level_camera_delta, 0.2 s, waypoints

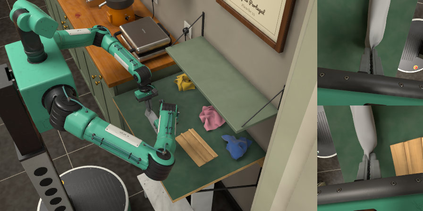R -43 1399 1152, -12 97 22, 89 1 45, 3. L -120 1397 1308, 12 96 -24, -89 0 -45, 3. Base. Camera 1504, -4 72 69, 100 5 0

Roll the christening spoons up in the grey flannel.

R516500481500500500497 L516500481500500500499
